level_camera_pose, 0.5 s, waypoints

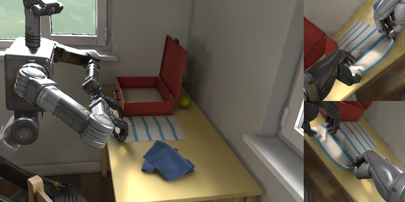R -104 802 1250, 0 100 0, 84 0 54, 0, tips 16 46 122, 22 57 126, 5 53 124, -12 51 122, -28 53 110. L -146 800 1416, 7 100 1, -100 7 -6, 49, tips 15 -15 124, 21 -79 126, 3 -79 126, -13 -79 122, -28 -81 110. Base. Camera 818, 3 43 90, 100 -8 0
R474701563500600500584500554000t500500500i500500500m500500500r500500500l500500500 L464700604507600501400507494049t500500500i500500500m500500500r500500500l500500500 B500500500

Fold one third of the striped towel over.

Rt505533479i497476488m500492496 L464701604507600501400507494048t501499501i501500500m501501500r500503500l500502500
